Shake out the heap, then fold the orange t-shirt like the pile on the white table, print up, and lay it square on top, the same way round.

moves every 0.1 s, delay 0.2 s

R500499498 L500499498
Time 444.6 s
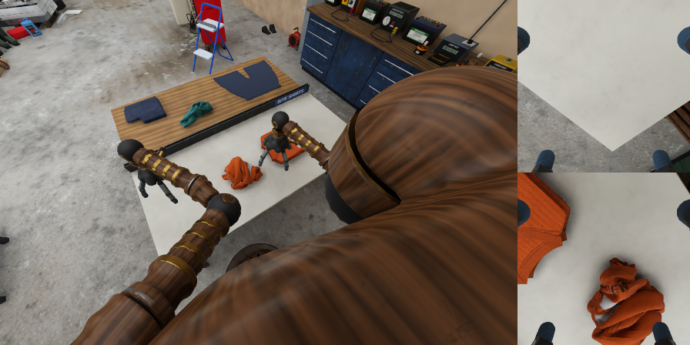C560 R525713396500600500417500445195t500390679i609500679m500609679r391500679e594648318 L384695341500600500583500555195t500610679i610500679m500390679r390500679e472632286 E466560

hold
L500500499
L500500500501500500500
L500500501501501499500
L500500502502501499500e495502500
L500500503502501499500e495503499
L500500504502501499500e495503499
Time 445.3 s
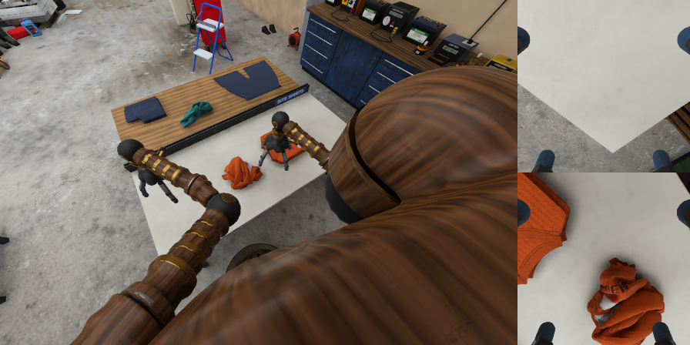C560 R525713396500600500417500445195t500390679i609500679m500609679r391500679e594648318 L384696343501600501584499555195t500610679i610500679m500390679r390500679e471632286 E466560

L500500505503502499500e494503500
L500500506503502499500e494503499
L500501506503502498500e493503499
L501501507504502498500e492504499
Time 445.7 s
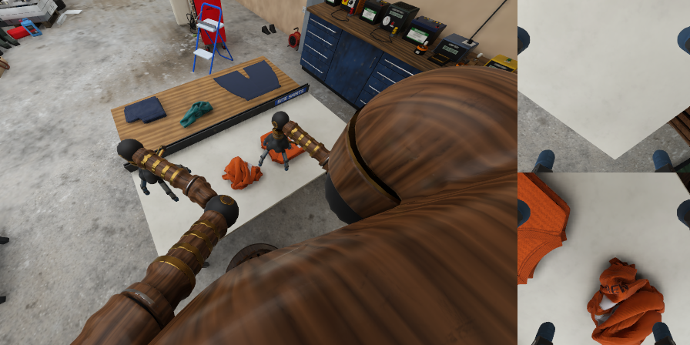C560 R525713396500600500417500445195t500390679i609500679m500609679r391500679e594648318 L384696346502600505585496552195t500610679i610500679m500390679r390500679e469634285 E466560

L502501508504503498500e493505498
L503501509504503498500e492505498
L503502509505503497500e491506497
L503502509505503497500e490506497
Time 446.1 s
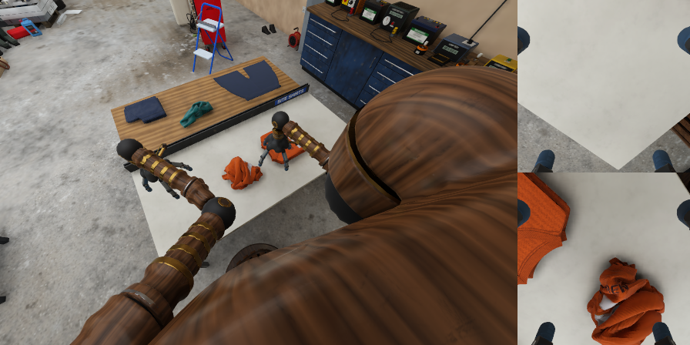C560 R525713396500600500417500445195t500390679i609500679m500609679r391500679e594648318 L385697350506599509587491549195t500610679i610500679m500390679r390500679e466636284 E466560

L504502509505504497500e490506496
L505503510505505496500e489507496
L506503510506505496500e489507495
L507503509506505496500e490508494
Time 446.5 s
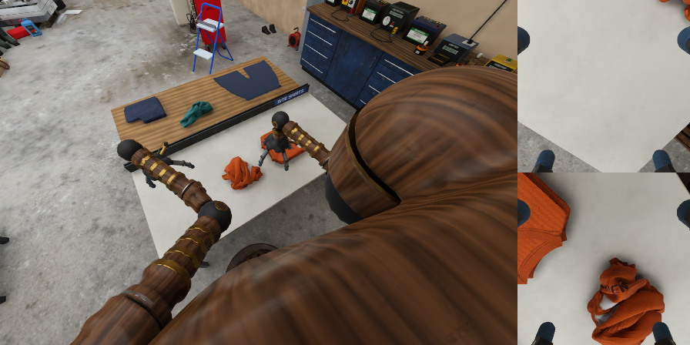C560 R525713396500600500417500445195t500390679i609500679m500609679r391500679e594648318 L387698355511598516589483542195t500610679i610500679m500390679r390500679e462639282 E466560

L509503509506505496500e489508494
L510503509506505495500e488508493
L510503508506506495500e488508493
L511503507507506495500e489509492
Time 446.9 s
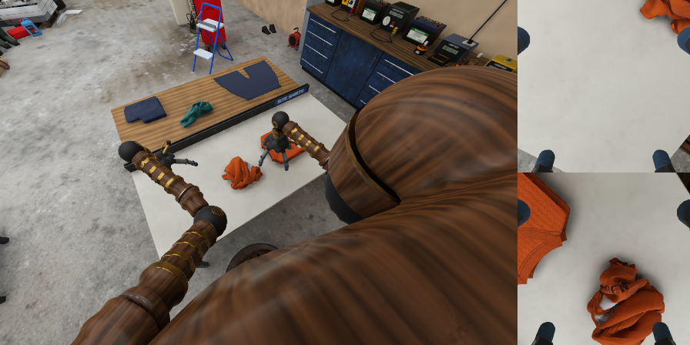C560 R525713396500600500417500445195t500390679i609500679m500609679r391500679e594648318 L391700360519596522591475534195t500610679i610500679m500390679r390500679e458643278 E466560

L512504507507507495500e489510491
L513503507507507495500e489510490
L514503507508507496500e490510489
L515502507509508496500e490510487
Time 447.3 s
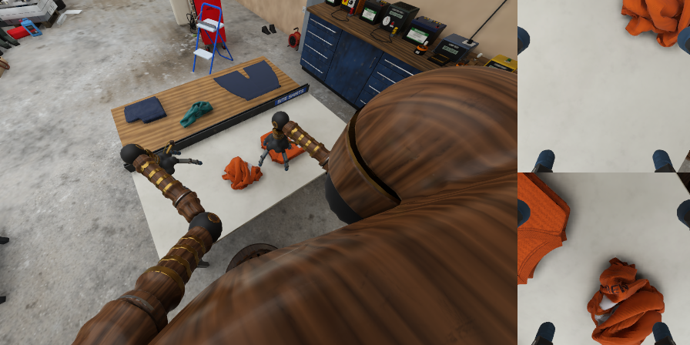C560 R525713396500600500417500445195t500390679i609500679m500609679r391500679e594648318 L397701365528592528591466521195t500610679i610500679m500390679r390500679e454648274 E466560

L515500506510508496500e489511486
L514499505510508497500e490512485
L513498505511508498500e489512484
L511496505513508498500e488512482
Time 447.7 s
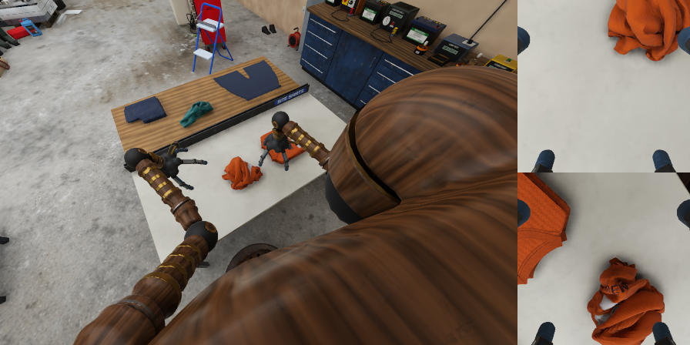C560 R525713396500600500417500445195t500390679i609500679m500609679r391500679e594648318 L404702368536586536591460505195t500610679i610500679m500390679r390500679e450653267 E466560

L507493503514508499500e487512481
L500490500514507500500e484512480
L492489496514506500500e482511480
L485489492512504500500e481509482
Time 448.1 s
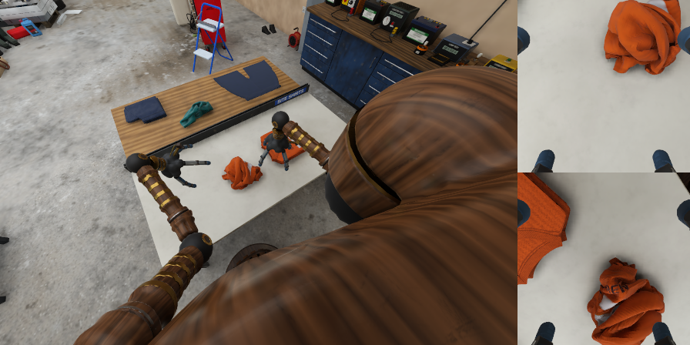C560 R525713396500600500417500445195t500390679i609500679m500609679r391500679e594648318 L408699371542578547591460486195t500610679i610500679m500390679r390500679e444659258 E466560

L482491489510503500500e482507484
L481493487508502500500e484505486
L481494486506502500500e485504488
R500499499 L482496484506502500500e486504488
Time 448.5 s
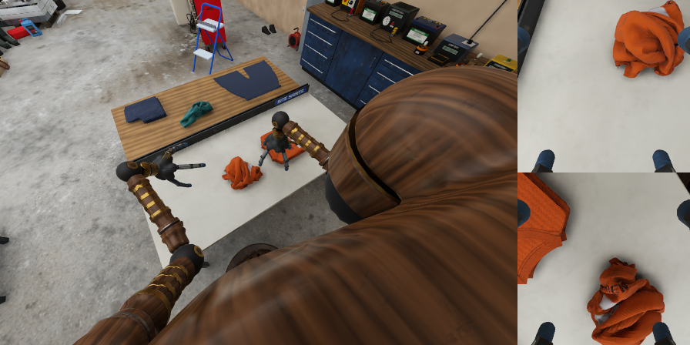C560 R525713397500600500417500445195t500390679i609500679m500609679r391500679e594648318 L401695368544571556590463476195t500610679i610500679m500390679r390500679e437663250 E466560

L482496483506501499500e487504487
L484496482505501499500e487504487
L485496482505502500500e488504487
L487497481506502499500e490504486
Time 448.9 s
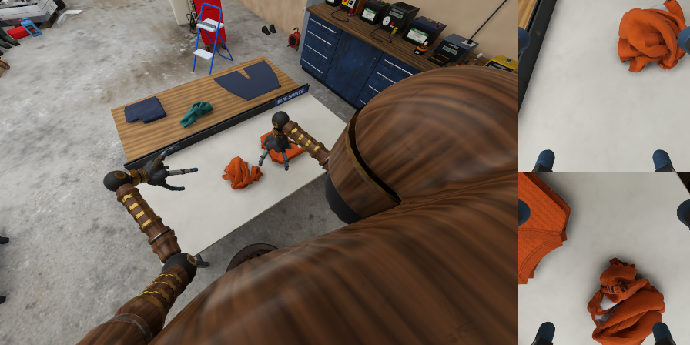C560 R525713397500600500417500445195t500390679i609500679m500609679r391500679e594648318 L394693361545566560589465471195t500610679i610500679m500390679r390500679e431665243 E466560

L489496481506502499500e491504485
L490497480506502499500e492503485
L491497480506501498500e493503485
L493497480505501498500e495503485
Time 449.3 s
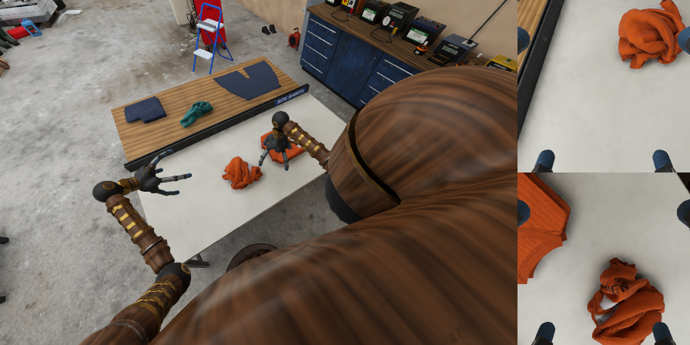C560 R525713397500600500417500445195t500390679i609500679m500609679r391500679e594648318 L389692354548560564588467465195t500610679i610500679m500390679r390500679e428667236 E466560

L495497480506502498500e496503485
L497497480506502498500e497503484
L498496480506502498500e499503485
L499495480507502497500e500503485
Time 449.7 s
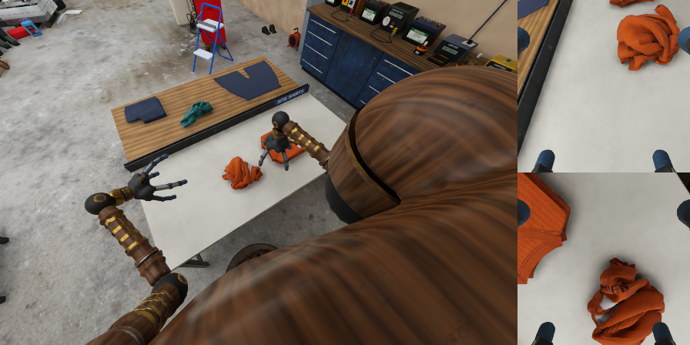C560 R525713397500600500417500445195t500390679i609500679m500609679r391500679e594648318 L387691347550554568587468461195t500610679i610500679m500390679r390500679e427668230 E466560

L501495480507501497500e502503485
L502494481507501497500e503503486
L504492483508502497500e503502488
L504491485508502497500e503502489
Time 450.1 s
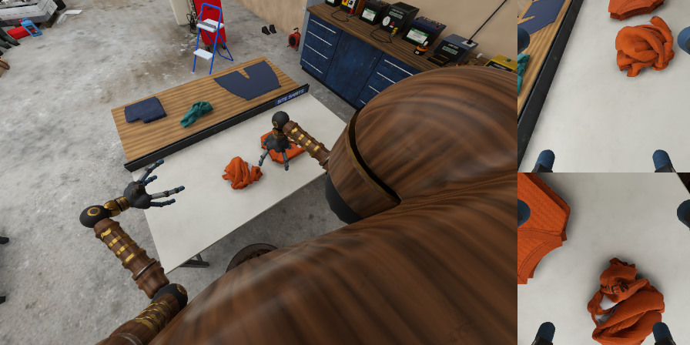C560 R525713397500600500417500445195t500390679i609500679m500609679r391500679e594648319 L387688338553544572584469456195t500610679i610500679m500390679r390500679e428670220 E466560

L506487489508502498500e502501492
L507482495508504499500e499500497
L509476503508506501500e492498504
L510469512507509505500e483497511
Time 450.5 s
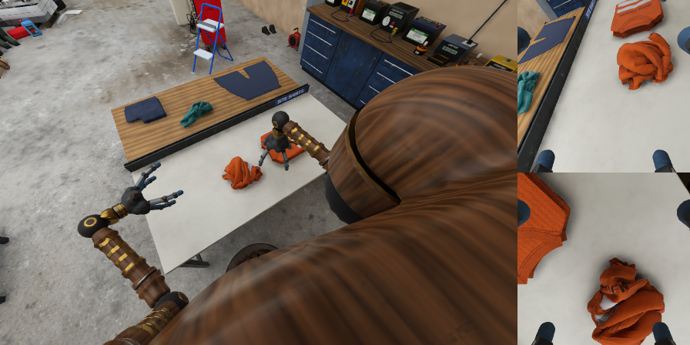C560 R525713397500600500417500445195t500390679i609500679m500609679r391500679e594648319 L390682334557534575582473449195t500610679i610500679m500390679r390500679e430671216 E466560

L510465519506512508500e474494517
L510465522504513510500e467491521
L509468521502512512500e466489522
L507472519500511513500e466488521
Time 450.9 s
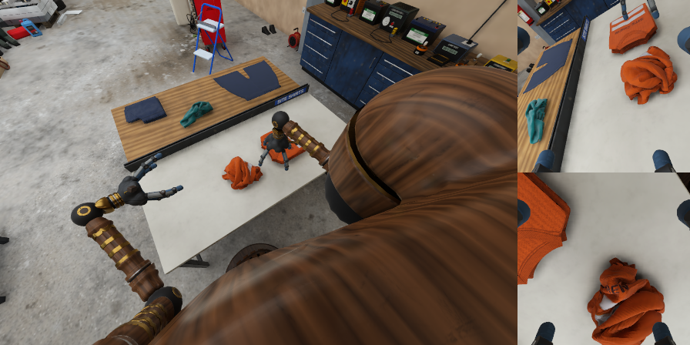C560 R525713397500600500417500445195t500390679i609500679m500609679r391500679e594648319 L395668342565535567575486435195t500610679i610500679m500390679r390500679e420669222 E466560

L507475515499511513500e465486519
L506479512499510513500e466485517
L505482509499510513500e467484516
L503484507498509513500e467483515
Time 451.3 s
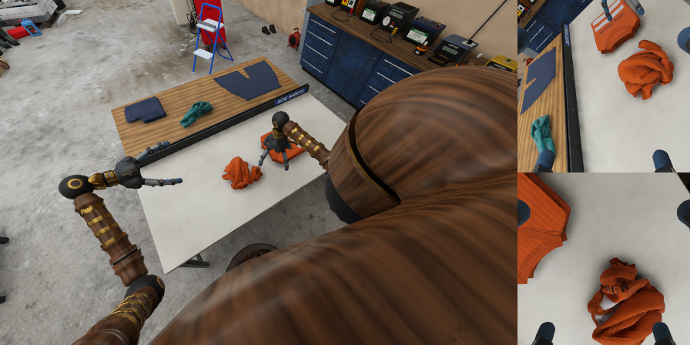C560 R525713397500600500417500445195t500390679i609500679m500609679r391500679e594648318 L398658349567549556564500423195t500610679i610500679m500390679r390500679e406663230 E466560

L501487505497508513500e467482513
L501490503497509514500e468481512
L499492500497508514500e468480510
L497494498496508514500e469479508
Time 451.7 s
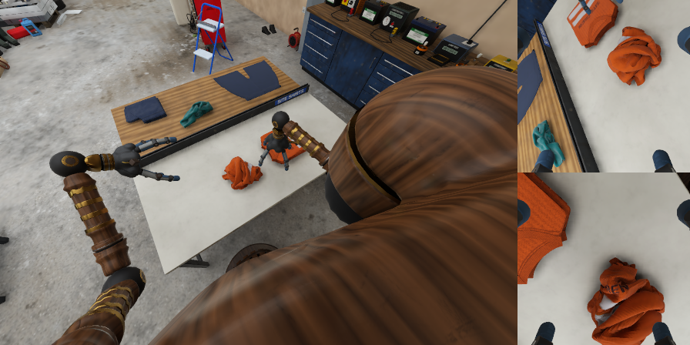C560 R525713397500600500417500445195t500390679i609500679m500609679r391500679e594648318 L399653352562565544552509415195t500610679i610500679m500390679r390500679e392656235 E466560

L494496496497508515500e469478506
L493497495498509516500e470478503
L490499492499509516500e470478500
L488502490500510516500e471478497
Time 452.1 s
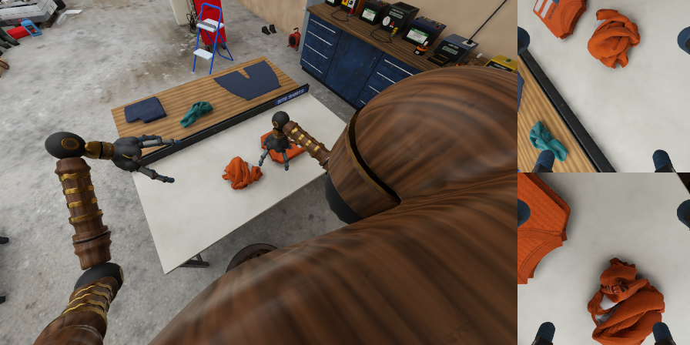C560 R526713397500600500417500445195t500390679i609500679m500609679r391500679e595648318 L397652351550580534538515409195t500610679i610500679m500390679r390500679e379647237 E466560

L488504489501512515500e473479494
L488506487501513515500e475480492
L487508485502513514500e477482489
L487509484502514513500e479483486
